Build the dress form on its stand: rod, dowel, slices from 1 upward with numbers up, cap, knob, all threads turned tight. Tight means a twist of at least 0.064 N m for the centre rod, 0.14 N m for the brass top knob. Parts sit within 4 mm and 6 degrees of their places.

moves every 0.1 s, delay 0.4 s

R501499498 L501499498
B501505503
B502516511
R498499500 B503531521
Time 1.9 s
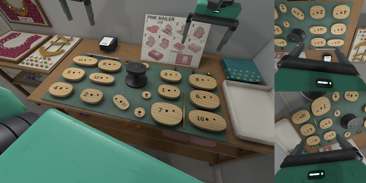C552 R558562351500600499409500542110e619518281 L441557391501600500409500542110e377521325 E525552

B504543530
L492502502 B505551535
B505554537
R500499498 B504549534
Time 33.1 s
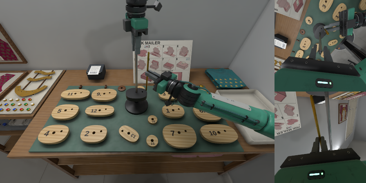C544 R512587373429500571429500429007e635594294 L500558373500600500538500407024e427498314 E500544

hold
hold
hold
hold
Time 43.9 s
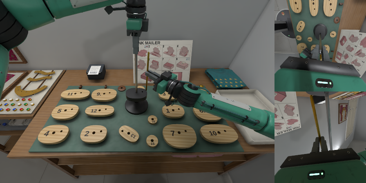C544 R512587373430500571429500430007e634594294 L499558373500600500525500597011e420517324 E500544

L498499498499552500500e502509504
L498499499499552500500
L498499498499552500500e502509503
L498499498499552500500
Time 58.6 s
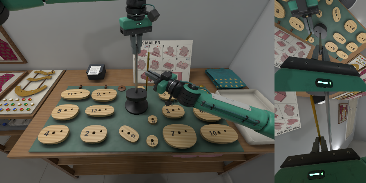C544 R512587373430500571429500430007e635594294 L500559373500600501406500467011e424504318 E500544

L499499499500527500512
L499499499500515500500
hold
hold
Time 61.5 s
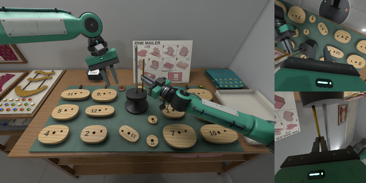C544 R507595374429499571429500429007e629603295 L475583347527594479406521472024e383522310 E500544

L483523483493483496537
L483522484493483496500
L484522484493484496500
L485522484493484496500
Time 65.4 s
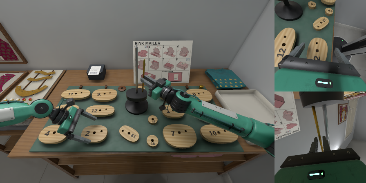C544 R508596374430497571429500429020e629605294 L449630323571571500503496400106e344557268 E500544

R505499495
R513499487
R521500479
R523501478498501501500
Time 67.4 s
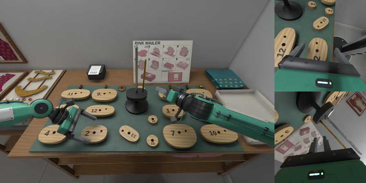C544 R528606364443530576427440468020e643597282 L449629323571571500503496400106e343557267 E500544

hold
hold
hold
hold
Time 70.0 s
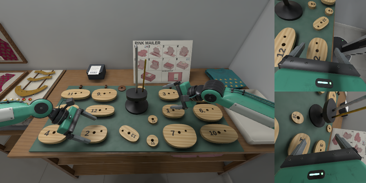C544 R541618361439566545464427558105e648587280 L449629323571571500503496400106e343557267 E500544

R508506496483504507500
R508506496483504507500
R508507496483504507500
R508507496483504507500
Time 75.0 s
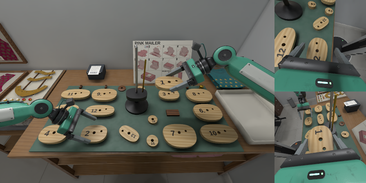C544 R536589355418558500500500600086e643580291 L449629323571571500503496400106e343557267 E500544

R473454500
R473457501
R478466501
R485477502
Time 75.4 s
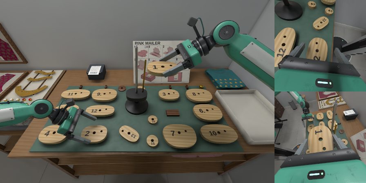C544 R524566355418558500500500600086e637571301 L449630323571571500503496400106e343557267 E500544

R492486501
R497492500
hold
R500499499
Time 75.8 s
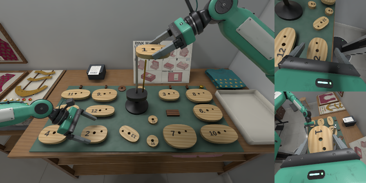C544 R513549355418558500500500600086e628562311 L449630323571571500503496400106e344557267 E500544

hold
hold
hold
hold
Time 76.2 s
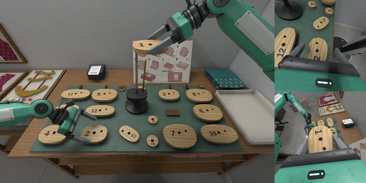C544 R511546356418558500500500600086e625560313 L449630323571571500503496400106e344557267 E500544

R502499498
hold
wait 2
R493500509
R485500520
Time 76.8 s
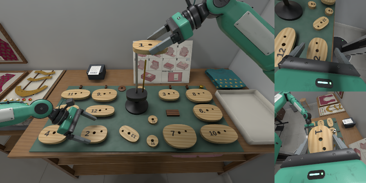C544 R511547356418558500500500600086e625560313 L449630323571571500503496400106e344557267 E500544

R478501529
R475502532501501500500e471495519
R481504525e479496513
R489506515
R496511506
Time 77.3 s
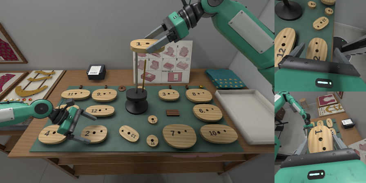C544 R508547361418558500500500600086e621560317 L449630323571571500503496400106e343557267 E500544

R500516500500501501500
R501521499500505501500
R502524500500510500500
R503525499500511500500
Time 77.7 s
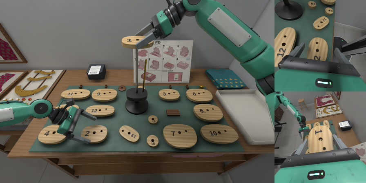C544 R500549372418558501501500600086e612558322 L449629322571571500503496400106e344557267 E500544

R503523498500509500500
R503516499500506500500
R503508500
R503505499
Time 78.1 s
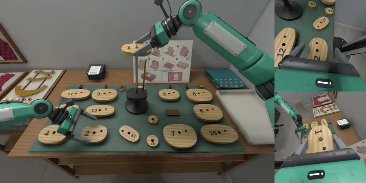C544 R499558372418557507509500600086e615563320 L449629322571571500503496400106e344557267 E500544

R503504498
hold
R502502499
R501502499500501500500
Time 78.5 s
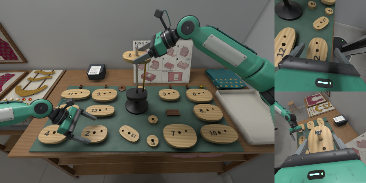C544 R500566373419557515518500598086e618566318 L449629323571571500503496400106e344557267 E500544

R500502499500503500500
R499501499499503500500
R498500499499503500500
hold
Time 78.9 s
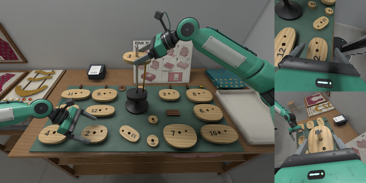C544 R500567373419557515518499598086e619567318 L449629323571571500503496400106e344557267 E500544

R499500498
R500498498
R500495498
R501490498
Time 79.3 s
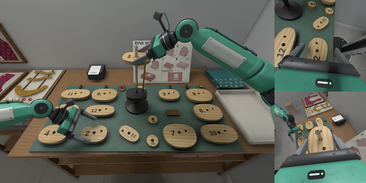C544 R499567373420557519523499597086e618566318 L449629323571571500503496400106e343557267 E500544

R501487498
R502485499
R502484499
R502488499
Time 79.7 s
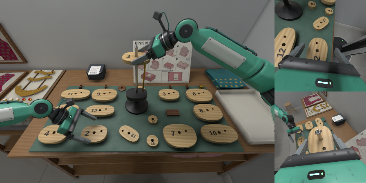C544 R499566373420557519523500597086e618566318 L449629323571571500503496400106e343557267 E500544

R501493499
Re500497500
hold
hold
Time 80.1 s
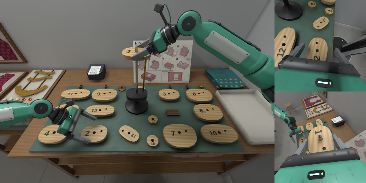C544 R499561372420557519523500597086e618563318 L449629323571571500503496400106e344557267 E500544

hold
hold
hold
hold
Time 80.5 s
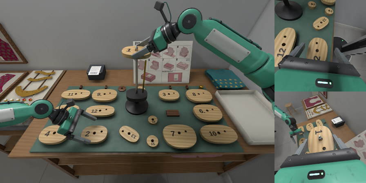C544 R499560372420557519523500597086e618562318 L449630322571571500503496400106e344557267 E500544

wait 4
R502509499
R503518499
R503517499
R503510499
R503506498
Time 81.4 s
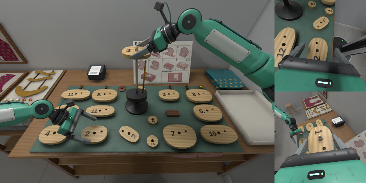C544 R499560373420557519523500597086e618562318 L449630323571571500503496400106e344557267 E500544

R503505498
hold
hold
R502500499500497499500
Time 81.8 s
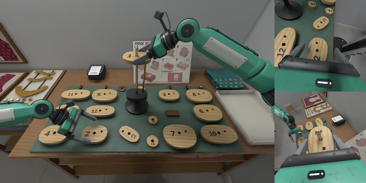C544 R500567373420557519523500597086e619566317 L449630323571571500503496400106e344557267 E500544

R501500498500494500500
R501500498500492500500
R500500498500492500500
R500500498500493500500
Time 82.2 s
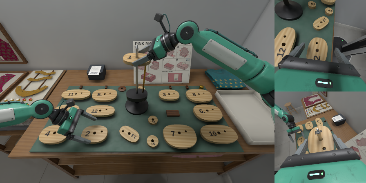C544 R500568372420557519523499597086e620567317 L449630323571571500503496400106e344557267 E500544

R499500498500493500500
R499500498500492500500
R499500499500493500500
R500500499500496500500
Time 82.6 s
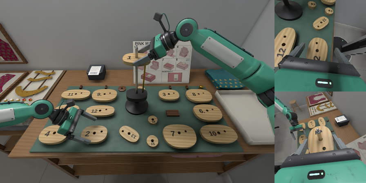C544 R499568372419557511513499599086e617569318 L449630323571571500503496400106e344557267 E500544

R500499499
R500497499
R501494499
R501490499
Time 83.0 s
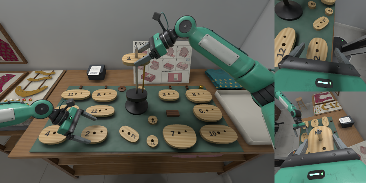C544 R499568372418557502502499600086e614570320 L449630323571571500503496400106e344557267 E500544

R501488498
R502486498
R502485499
R502488499
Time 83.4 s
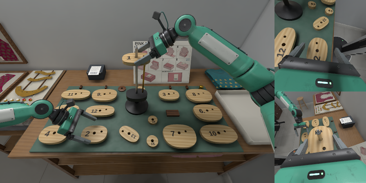C544 R499567372418558501501499600086e614569320 L449630323571571500503496400106e344557267 E500544

R501493499
R501496499
hold
hold
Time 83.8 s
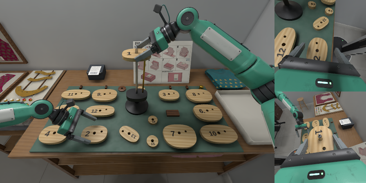C544 R499562372418557501501499600086e613567321 L449630323571571500503496400106e344557267 E500544

hold
hold
hold
hold
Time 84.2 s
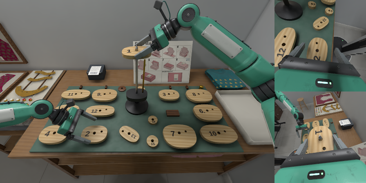C544 R499560372418557501501499600086e613566321 L449630322571571500503496400106e344557267 E500544

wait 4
R501508499e502502499
R501517499
R501516499
R501511499
R501509499
R501508499
hold
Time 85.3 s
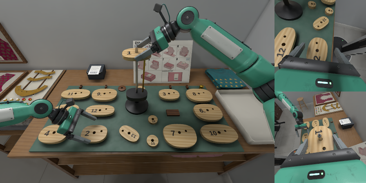C544 R499563372418557501501499600086e614566321 L449629323571571500503496400106e344557267 E500544

R501501498
hold
hold
R501512499 L501507501
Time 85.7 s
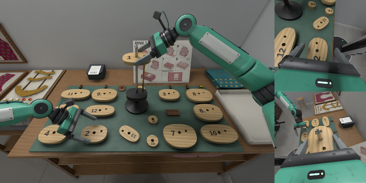C544 R499568372418557501501499600086e614569320 L449629323571571500503496400106e344557267 E500544

R501527499 L501515502
R501539500 L501517502
R501546500 L501516501
R501549499e502524493 L501515500
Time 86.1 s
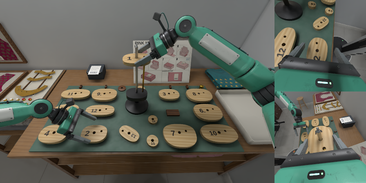C544 R499568372418557501501499600086e615569320 L449629323571571500503496400106e344557267 E500544

R501550499e501523493 L500514499
R501549500e499524493 L500508499
R501548500e498524493 L501502499500499500460
R501541500e498520494 L501499500500499500460
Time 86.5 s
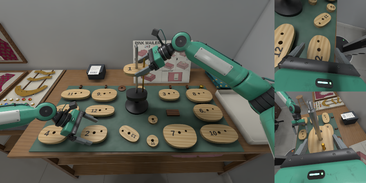C544 R499584372418557501500499600086e616578317 L449636323571571499503496400106e345559270 E500544

R501533500 L500499499500500501460
R501522500 L500499499501500501490
R501513500500500500517 L501499499501500500490
R501506500 L501499499500500500490
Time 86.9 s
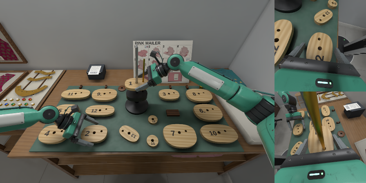C544 R499607372418557501500499600086e616588314 L449641324571570500504496400096e345560272 E500544

hold
L501499499500500500500
hold
hold
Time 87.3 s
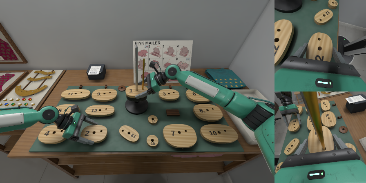C544 R499618372418557501500499600099e616594312 L449641324571571501504497400087e345560272 E500544

hold
hold
R501490499 L500486500
R502482499 L501471500
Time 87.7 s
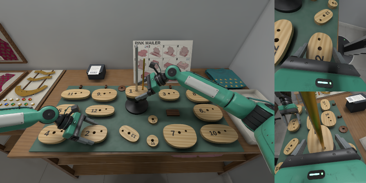C544 R499618372418557501500499600103e616594312 L449641324571571500504497400087e345560272 E500544

R510482501 L506459502e500487497
R521487504499500501500 L511452506e502485503
R533489509 L516450511499500500500e504485510
R542490512498501501500 L519450513e506483515
R547492514 L521449515e510479520
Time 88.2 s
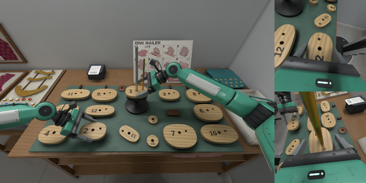C544 R500614372418557500500500600103e616592313 L449632324571571500504497400087e345559269 E500544

R548498514499500501505 L521452515500499500500
R547504515 L522452516499499500500
R545510514 L523452518
R543517513e506501493 L524454518
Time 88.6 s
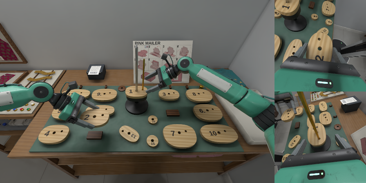C544 R515610377417556500501502600103e622590309 L456611329571571500504496400087e346552272 E500544

R542523513501500499500e505501494 L524453518500499500500
R537528511502499499500 L524454517
R531532508502499498500 L525454517
R519526505 L525455519499499499500e524477522
